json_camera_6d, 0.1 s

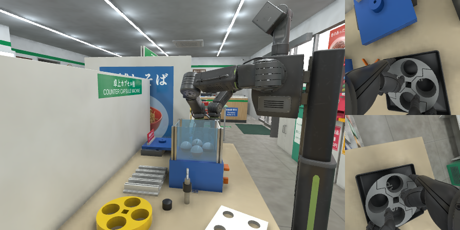R 219 153 1164, -61 78 -16, 73 63 28, 55, tips 17 56 93, 20 119 84, 4 128 87, -8 32 50, -18 32 45. L 196 156 1157, 64 73 25, 70 -68 20, 58, tips 17 -54 94, 22 -122 80, 4 -129 86, -8 -32 50, -18 -31 46. Base. Camera 1142, 1 -99 -14
{"right": {"position": [0.219, 0.153, 1.164], "rotation": [-0.318, -0.054, 0.946, 0.726, 0.628, 0.280], "gripper": 0.055, "thumb": [0.017, 0.056, 0.093], "index": [0.020, 0.119, 0.084], "middle": [0.004, 0.128, 0.087], "ring": [-0.008, 0.032, 0.050], "little": [-0.018, 0.032, 0.045]}, "left": {"position": [0.196, 0.156, 1.157], "rotation": [-0.322, -0.050, 0.945, 0.701, -0.684, 0.203], "gripper": 0.058, "thumb": [0.017, -0.054, 0.094], "index": [0.022, -0.122, 0.080], "middle": [0.004, -0.129, 0.086], "ring": [-0.008, -0.032, 0.050], "little": [-0.018, -0.031, 0.046]}, "base": [0.000, 0.000, 0.000]}

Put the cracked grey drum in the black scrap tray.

{"right": {"position": [0.219, 0.154, 1.164], "rotation": [-0.318, -0.054, 0.946, 0.726, 0.629, 0.280], "gripper": 0.057, "thumb": [0.017, 0.056, 0.093], "index": [0.023, 0.123, 0.079], "middle": [0.004, 0.132, 0.082], "ring": [-0.009, 0.032, 0.050], "little": [-0.018, 0.032, 0.045]}, "left": {"position": [0.196, 0.156, 1.157], "rotation": [-0.322, -0.050, 0.946, 0.701, -0.683, 0.203], "gripper": 0.059, "thumb": [0.017, -0.054, 0.094], "index": [0.023, -0.123, 0.078], "middle": [0.004, -0.128, 0.086], "ring": [-0.008, -0.031, 0.050], "little": [-0.017, -0.031, 0.046]}, "base": [0.000, 0.000, 0.000]}
